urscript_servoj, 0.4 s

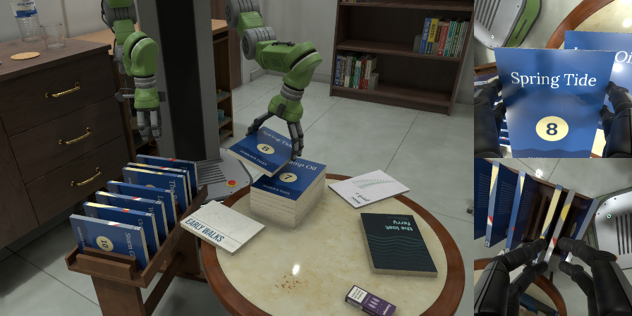R joints -4 -34 54 94 122 142 -37, 392 -186 650, 8 -3 -100, -96 26 -8, 14, tips 18 -15 146, 18 15 147, -18 15 147, -18 -15 147. L joints 1 17 36 48 69 -140 -82, 558 140 640, -14 -25 -96, 74 62 -27, 126, tips 19 75 146, 18 -74 146, -18 -74 146, -18 75 146. Torso joints 507. Base. Camera 1478 -254 1150, -83 26 -49, 31 95 -4
servoj([-0.0682, -0.5891, 0.9428, 1.6419, 2.1334, 2.4771, -0.6497]) # right
rq_move(226) # right
set_thumb([0.018, -0.015, 0.146]) # right
set_index([0.018, 0.015, 0.147]) # right
set_middle([-0.018, 0.015, 0.147]) # right
set_ring([-0.018, -0.015, 0.147]) # right
servoj([0.0103, 0.3019, 0.6229, 0.8333, 1.2033, -2.4352, -1.4366]) # left
rq_move(0) # left
set_thumb([0.019, 0.075, 0.146]) # left
set_index([0.018, -0.074, 0.146]) # left
set_middle([-0.018, -0.074, 0.146]) # left
set_ring([-0.018, 0.075, 0.146]) # left
set_torso([0.507])
set_base([0.000, 0.000, 0.0000])

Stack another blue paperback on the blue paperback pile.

servoj([0.0292, -0.4969, 0.7174, 1.6416, 2.2583, 2.3533, -0.3109]) # right
rq_move(225) # right
set_middle([-0.018, 0.016, 0.147]) # right
set_ring([-0.018, -0.016, 0.147]) # right
servoj([-0.0054, 0.3534, 0.4347, 0.9632, 0.7871, -2.1844, -1.6849]) # left
rq_move(17) # left
set_thumb([0.019, 0.049, 0.151]) # left
set_index([0.018, -0.033, 0.152]) # left
set_middle([-0.018, -0.035, 0.152]) # left
set_ring([-0.018, 0.032, 0.152]) # left
set_base([0.000, 0.000, 0.0004])
